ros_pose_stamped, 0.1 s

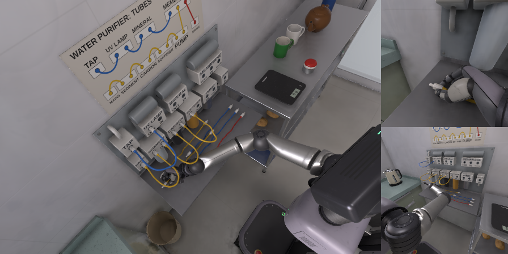R 599 222 811, 1 71 -71, 100 -1 0, 2, tips 14 30 104, 13 51 105, 6 37 58, -8 34 52. Base. Camera 211 270 1786, 43 -31 -85, -75 -65 -15
pose: {position: {x: 0.5991, y: 0.2225, z: 0.8107}, orientation: {x: -0.657, y: -0.650, z: -0.272, w: 0.268}}
gripper: {position: 0.0017}
thumb: {thumb_x: 0.0138, thumb_y: 0.0296, thumb_z: 0.1042}
index: {index_x: 0.0132, index_y: 0.0510, index_z: 0.1051}
middle: {middle_x: 0.0056, middle_y: 0.0367, middle_z: 0.0578}
ring: {ring_x: -0.0083, ring_y: 0.0339, ring_z: 0.0516}
base: {forward: 0.0000, left: 0.0000, turn_left: 0.000}

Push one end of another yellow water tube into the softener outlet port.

pose: {position: {x: 0.5993, y: 0.2220, z: 0.8087}, orientation: {x: -0.659, y: -0.649, z: -0.270, w: 0.268}}
gripper: {position: 0.0001}
thumb: {thumb_x: 0.0140, thumb_y: 0.0435, thumb_z: 0.0989}
index: {index_x: 0.0152, index_y: 0.0379, index_z: 0.1006}
middle: {middle_x: 0.0055, middle_y: 0.0367, middle_z: 0.0549}
ring: {ring_x: -0.0083, ring_y: 0.0339, ring_z: 0.0499}
base: {forward: 0.0000, left: -0.0001, turn_left: 0.000}
